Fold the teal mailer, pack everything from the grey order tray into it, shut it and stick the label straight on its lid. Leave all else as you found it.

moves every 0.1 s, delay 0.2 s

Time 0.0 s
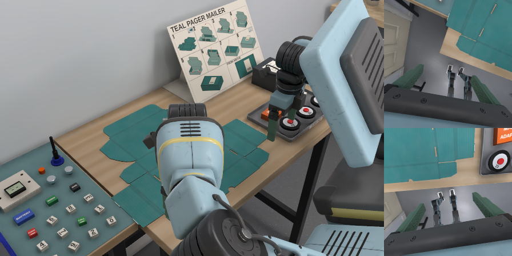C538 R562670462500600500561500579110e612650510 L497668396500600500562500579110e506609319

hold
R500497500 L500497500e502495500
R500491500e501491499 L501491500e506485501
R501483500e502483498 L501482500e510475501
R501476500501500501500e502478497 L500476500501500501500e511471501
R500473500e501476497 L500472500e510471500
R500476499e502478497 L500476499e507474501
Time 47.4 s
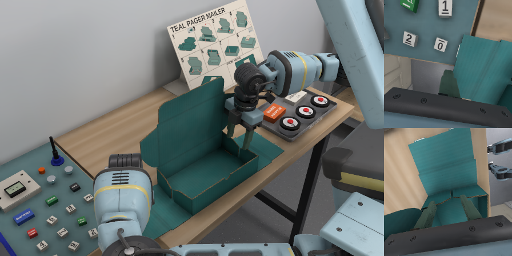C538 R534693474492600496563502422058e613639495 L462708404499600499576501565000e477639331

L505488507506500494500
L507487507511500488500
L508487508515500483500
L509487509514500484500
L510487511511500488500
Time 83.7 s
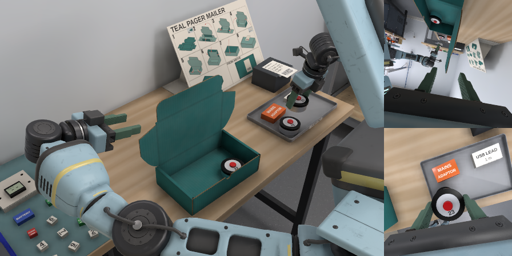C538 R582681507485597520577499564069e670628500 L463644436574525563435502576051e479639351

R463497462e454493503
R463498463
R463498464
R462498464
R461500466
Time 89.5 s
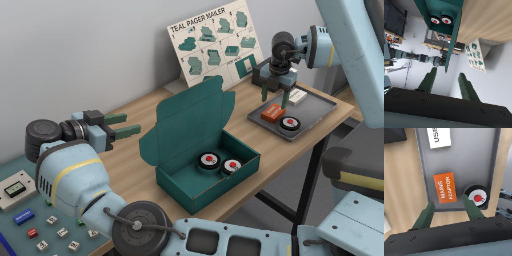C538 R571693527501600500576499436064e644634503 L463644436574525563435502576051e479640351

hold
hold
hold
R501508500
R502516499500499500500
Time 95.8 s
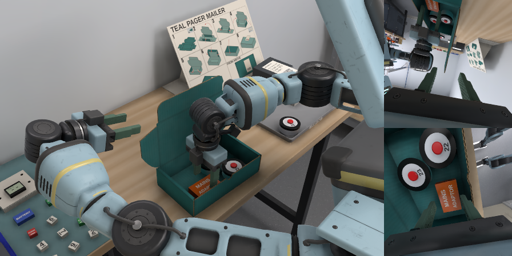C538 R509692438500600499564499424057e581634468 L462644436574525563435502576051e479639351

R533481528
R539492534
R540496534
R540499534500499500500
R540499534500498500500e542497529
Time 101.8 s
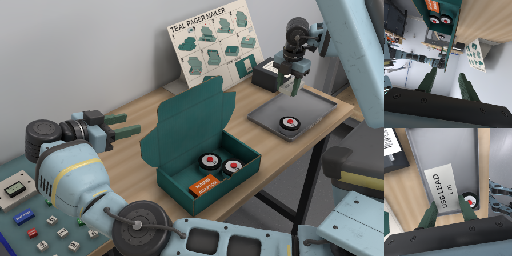C538 R578682525500600500572500431047e652630503 L463644436574525563435502576051e479639351

R473500453500502500500e476499499
R473502452499502500500e474500498
R472498453500502501500
R473501453500502500500
R472500453
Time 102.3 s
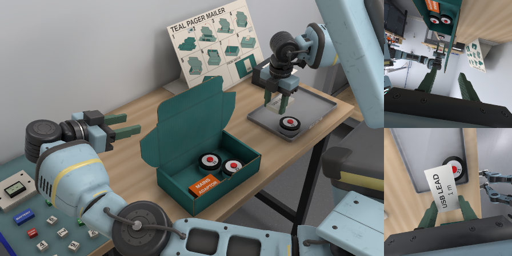C538 R563682499500600500570500428047e641629503 L462644436574525563435502576051e479639351

R470500454499501500500
R468501457500502500500
R466502459500502500500
R463503460500502501500
R461503462500502501500e456498477
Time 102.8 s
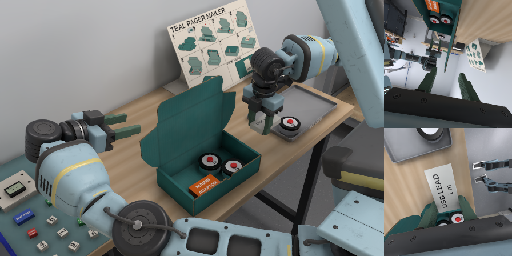C538 R546683472501600500567499426047e616629496 L463644436574525563435502576051e479639351

R460503464500502500500
R460503464
R460504464500501501500
R459504464
R459504465
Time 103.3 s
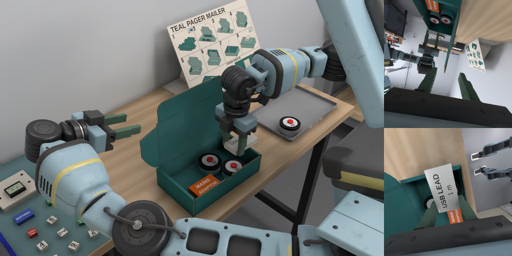C538 R524685451501600500565499424047e592630481 L463644436574525563435502576051e479639351

R460504465
R463503467
R477502479
R492501494
hold
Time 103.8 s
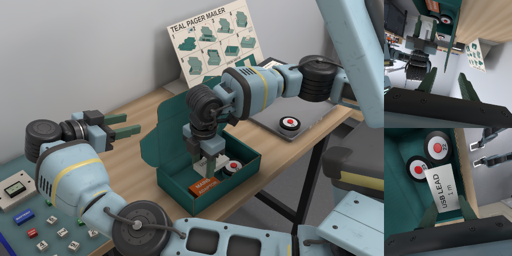C538 R505686434501600499564499423047e577631462 L462644436574525563435502576051e479639351

R501500502
hold
hold
R500512499
R501524499
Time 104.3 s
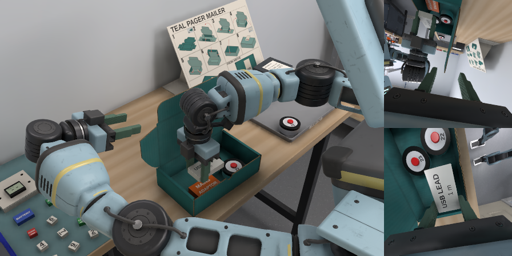C538 R503687432500600500564500423047e575631459 L463644436574525563435502576051e479639351

R500529500
R500526500
R500520500
R500513500500500500514
R500506500500500500506
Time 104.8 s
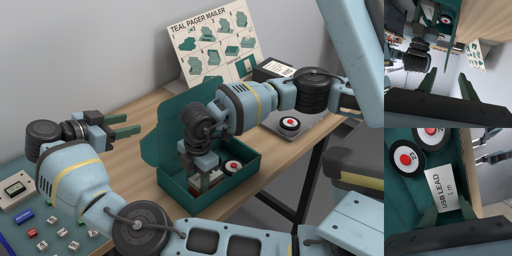C538 R503698432500600500564499423047e575637459 L462644436574525563435502576051e479639351

hold
hold
hold
hold
R500478501
R501456502
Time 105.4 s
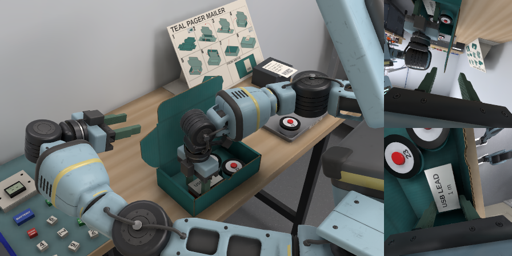C538 R503701432500600500564499423053e575639459 L463644436574525563435502576051e479639351

R510454509
R521466517500499500500
R530480527500497500500
R537491533501494499504
R540497535503486499500
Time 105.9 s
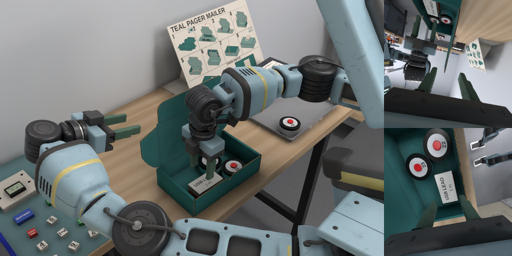C538 R509683437500600500565500424053e582629470 L462644436574525563435502576051e479639351

R540498534504478499507
R541499535505475499500
R540500535505475499507
R540500535505475498500
R540501535505475498507
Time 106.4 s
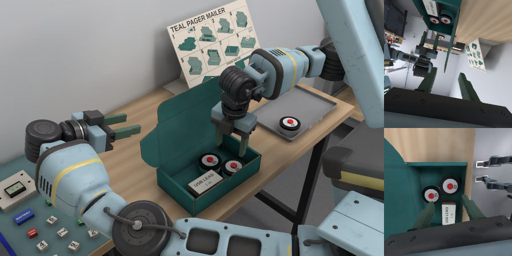C538 R530681456499600507587504450070e602627489 L462644436574525563435502576051e479639351

R539503536504475499500
R538505536504475499505e547498519
R538507537505476499500
R536509537505476499500
R535511537505475499500
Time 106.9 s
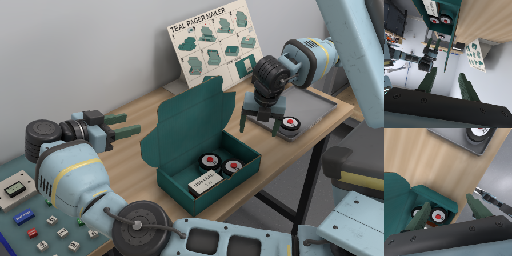C538 R552683476495599514600506496083e628626500 L463644436574525563435502576051e479639351

R535513537505475499500
R535513537505475499500
R534513537505475499500
R534513538505476499500e549503496
R532512534504478499500
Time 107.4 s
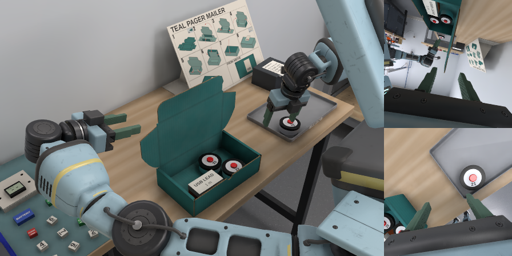C538 R569688494488597519592504538083e650629503 L463644436574525563435502576051e479639351

R520507521503486500500
R507503507
hold
R499500500500500499500
hold
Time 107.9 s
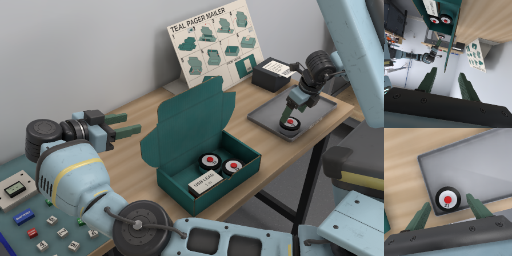C538 R582693507482596521576500564083e668631501 L463644436574525563435502576051e479639351

hold
R499509501
R498517503
R499521503
R499520501
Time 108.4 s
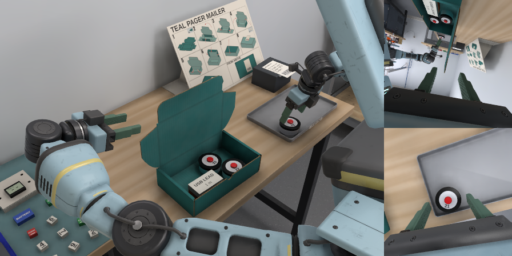C538 R582694508483596521576500564083e668632501 L463644436574525563435502576051e479639351

R500515500
R500508500
R500503500
hold
hold
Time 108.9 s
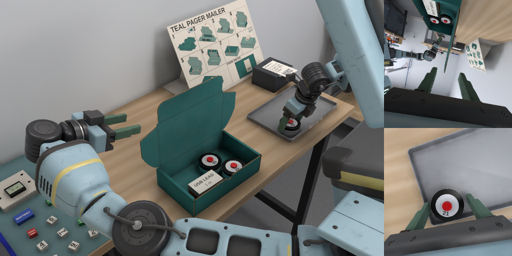C538 R581703508483596521576500564083e666635501 L463644436574525563435502576051e479639351

R500500500500500500479
hold
hold
hold
hold
hold
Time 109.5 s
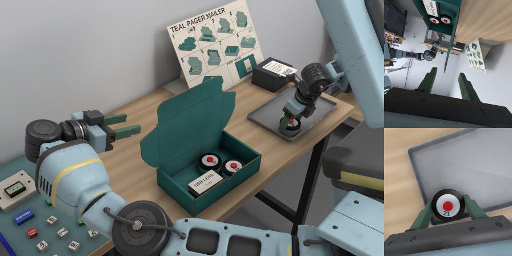C538 R581704508483596521576500564069e666635501 L463644436574525563435502576051e479639351

R500478500
R498457498
R491451490e495480501
R484459482
R474472473
R468485467
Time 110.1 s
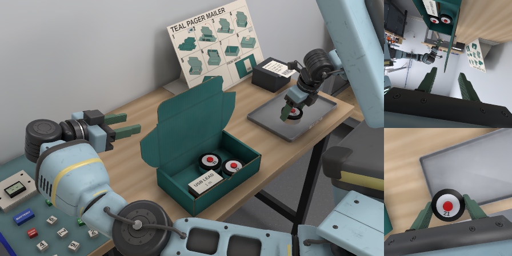C538 R579687506483596521576500564069e664628502 L463644436574525563435502576051e479639351

R465492464
R465494462e454492500
R465496462500500501500e454492497
R464496463e453494494
R463497465
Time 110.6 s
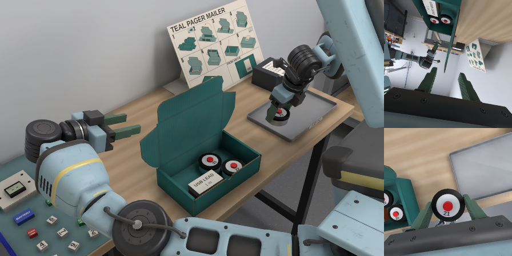C538 R563681489483596521577499564069e646625503 L463645436574525563435502576051e479639351

R461499467
R459500469
R457501471
R456502473
R456503474
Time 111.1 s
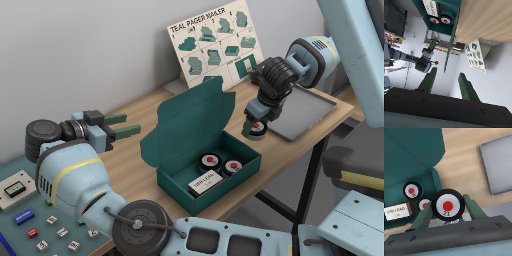C538 R542680470483596521577500564069e619623497 L462644436574525563435502576051e479639351

R456504475
R456504475
R455503475
R455503475
R455503476
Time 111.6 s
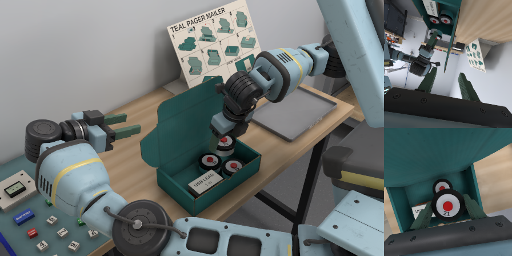C538 R518682456483596521577500564069e595625483 L463644436574525563435502576051e479639351

R459503478
R474502486
hold
hold
R501499502
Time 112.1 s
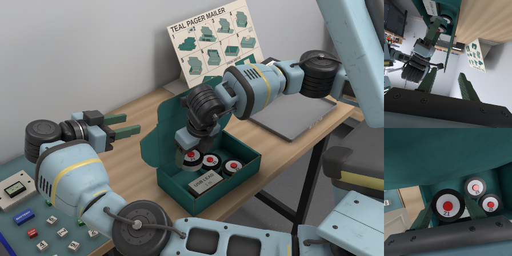C538 R497683444483596521577500564069e578628463 L462645436574525563435502576051e479639351

hold
hold
hold
R499499500
hold
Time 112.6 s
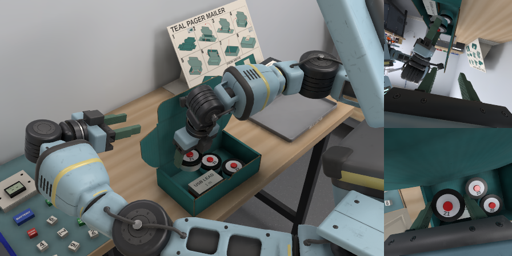C538 R497683444483596521576500564069e578628464 L462644436574525563435502576051e479639351

hold
hold
R496510506
R492521510
R493527509
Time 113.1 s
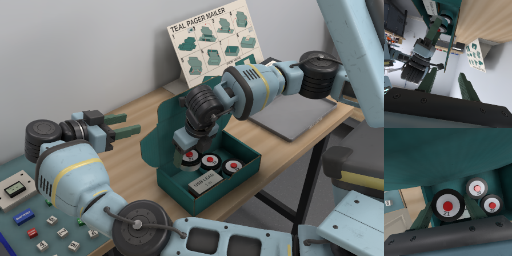C538 R497683444483596521576500564069e577627463 L462644436574525563435502576051e479639351

R496527505
R499528502
R500527500
R500520500
R500513500500500500514
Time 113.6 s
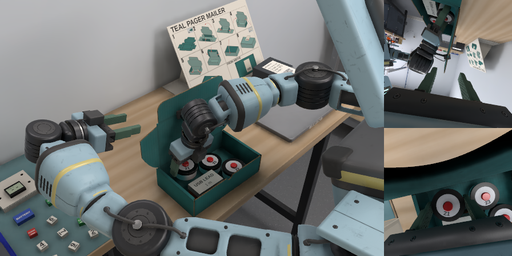C538 R494698448483596521576500564069e576637461 L463644436574525563435502576051e479639351

R500506500500500500505
hold
R500500500
hold
hold
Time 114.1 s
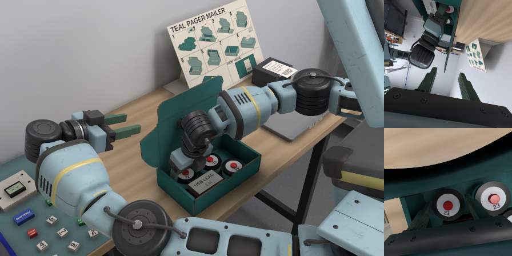C538 R494703448483596521577500564074e576639460 L463644436574525563435502576051e479639351

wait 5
R501500500
hold
hold
hold
R502480497
R506461493
R512454488
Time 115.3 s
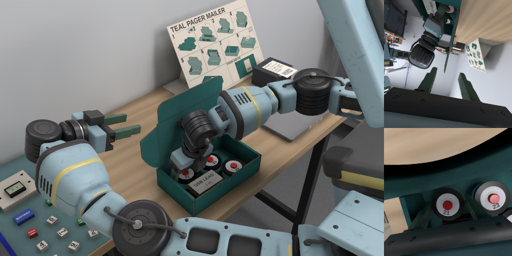C538 R494703448483596521577500564074e576637461 L462644436574525563435502576051e479639351

R520461485500500499485
R529473497
R538487510499500499472
R542496520
R543500524499500500483
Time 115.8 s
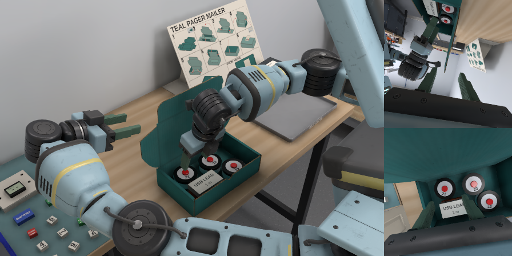C538 R503684443483596521576499565059e581627468 L462644436574525563435502576051e479639351

R543502524
R543503524
R543503525
R542505525500500498500 L501500501500500500503
R534515523e533504519 L508500506
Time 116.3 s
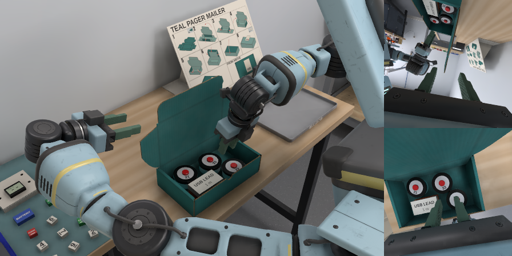C538 R526683455482596520576501565028e600625487 L463644436574525563435502576051e479639351

R524526519e525510514 L514501510500500500503e500511496
R512531511e513514507 L516501512
R504529504499500499472 L517501513500499500503
R500517501 L517499513
R500508500500500500500 L516503511
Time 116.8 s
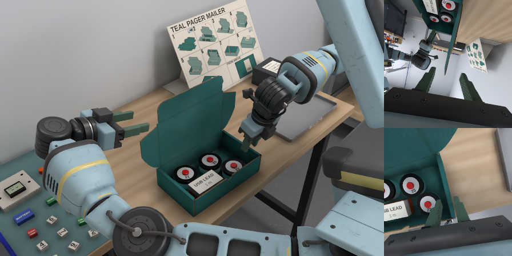C538 R541692465484597520576500565028e615629496 L468645440574525563435502576057e479642350

R500502500 L510500508
hold
hold
hold
hold
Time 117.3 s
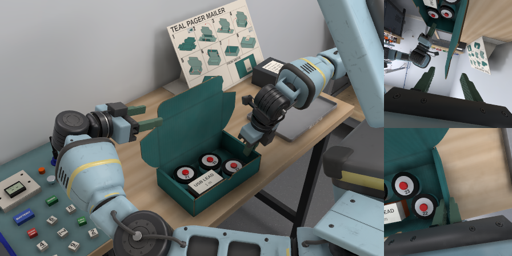C538 R541696466484597519576500565009e615632496 L474645445573525563434502575060e480644349

L500500500
L504501503
L512502510
L518503515
L519503517
L514502513500500500460
L507500506500500500460
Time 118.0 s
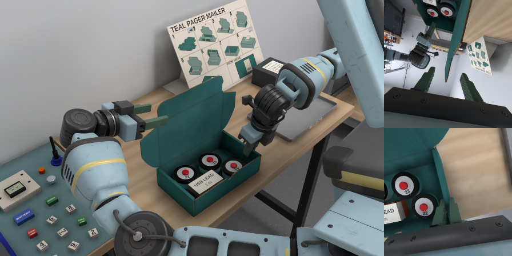C538 R541696466484597519576500565009e615632496 L480646449573525563434502575060e480646351

L501500501500500500460
L499500499500500500463
L499500500
hold
hold
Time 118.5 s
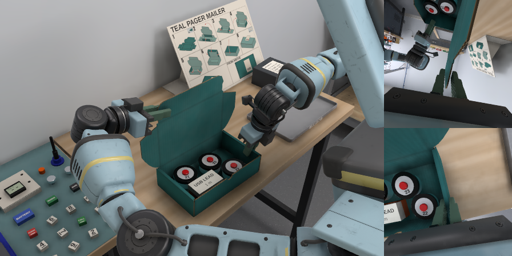C538 R541696466484597519576500565009e615632496 L482646451573525563434502575003e481646352

hold
L501500498506500505500
L504501495517500514500
L506502493524501521500e497513475
L506503493527501523500e499515475
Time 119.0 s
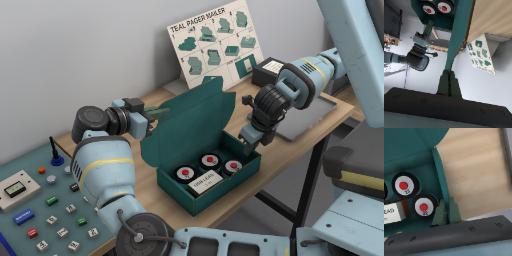C538 R541696466484597519576500565009e615632496 L483646451571525565434493575002e480647351

L505505494528501523500e501518477
L504506494528501523500
L504507494527501524500
L503509495527501523500
L502510496527501523500
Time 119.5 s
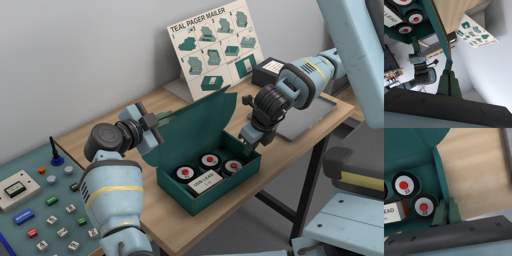C538 R541696466484597519576500565009e615632496 L486648447562519576450435557003e480655338

L502511496527501523500
L501512497527501524500
L500513498526501523500
L499513500526501523500e513523503
L498514500526501523500
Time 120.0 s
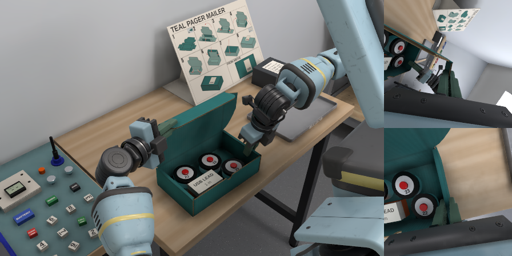C538 R542696465483597519576500565009e615632496 L488652445557505582488402514003e485669332

L497514501526501524500
L496514502525500523500
L496514504525500523500
L495514505525500523500
L495513505523500521500
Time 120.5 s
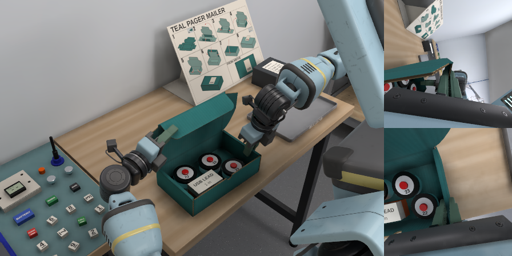C538 R542696465483597519576500565009e615632496 L487657446560487579534415461003e494683339

L495512505518499517500
L496510504512499511500
hold
L499506500495499496500e498500493
L500503498485499487500e495499483
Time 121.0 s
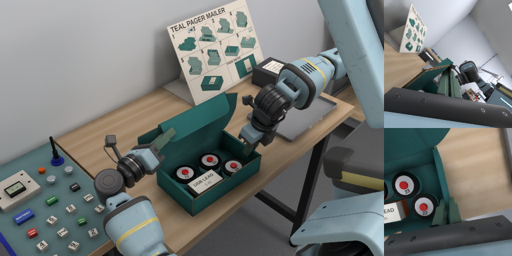C538 R542696465483597519576500565009e615632496 L486659447564481574553441439002e498685347

L502501496478500481500
L502499496475500478500
L502498496475500478500
L501497497475500478500e487485482
L500496498474500478500
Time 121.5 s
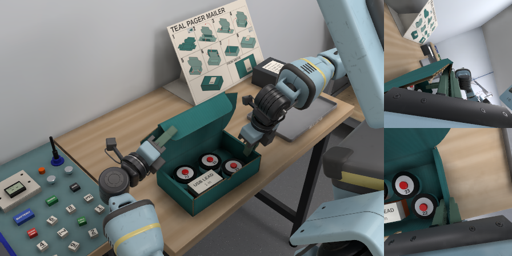C538 R542696465483597519576500565009e615632496 L487657446559488580533414462003e495683340

L500495499474501478500
L499495499475501479500
L499495500475501479500
L498496500479501482538e488478497
L496498498485501488500
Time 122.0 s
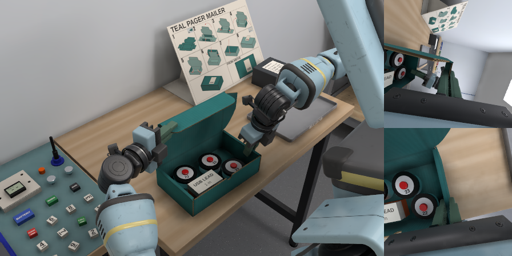C538 R542696465483597519576500565009e615632496 L488653445557502582495400505003e488674333

L496499498492501493500
L498498499497500497500
hold
hold
hold
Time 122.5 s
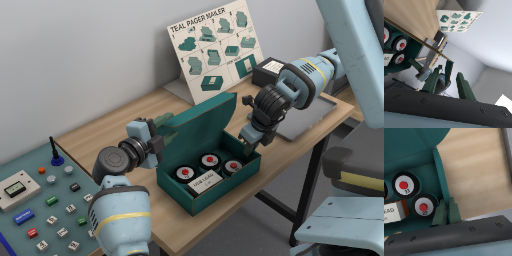C538 R542696465483597519576500565009e615632496 L487652445558508581479405524041e484667332

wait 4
L501500500
hold
hold
hold
R500500500500500500500
hold
hold
hold
R500500500500500500519 L490500491499500499500
R500498500 L480500483498500498500
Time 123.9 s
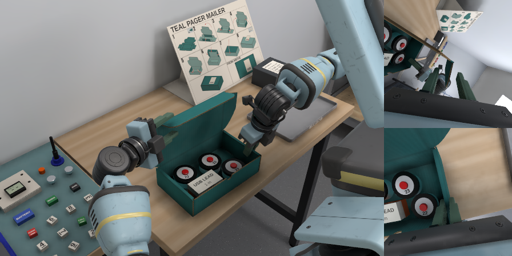C538 R542696465483597519576500565009e615632496 L487652445558508581479405524041e484667331

R500485500 L475499479498500498500
R501471502501500501493 L477500480498501501494
R508466514505495505500 L482501481497502513500
R515468526509489510486 L488502483497503526494
R511471535510486514500 L490502483497503532500
